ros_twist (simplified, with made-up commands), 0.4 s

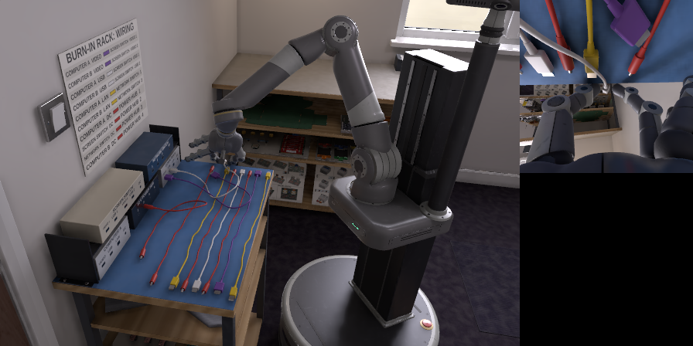R 413 -376 13, -11 -47 -88, 88 -46 14, 20, tips 0 -23 176, 30 125 157, 0 21 178, -30 124 157. Base. Camera 811 856 756, -34 -78 -52, -92 38 3

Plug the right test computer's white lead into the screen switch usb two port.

twist: {linear: {x: 0.000, y: 0.000, z: -0.005}, angular: {x: 0.02, y: 0.00, z: 0.00}}
gripper: {position: 0.021}
thumb: {thumb_x: 0.000, thumb_y: 0.000, thumb_z: 0.000}
index: {index_x: 0.000, index_y: 0.000, index_z: 0.000}
middle: {middle_x: 0.000, middle_y: 0.000, middle_z: 0.000}
ring: {ring_x: 0.000, ring_y: 0.000, ring_z: 0.000}
cmd_vel: {linear: {x: 0.000, y: 0.000}, angular: {z: 0.000}}
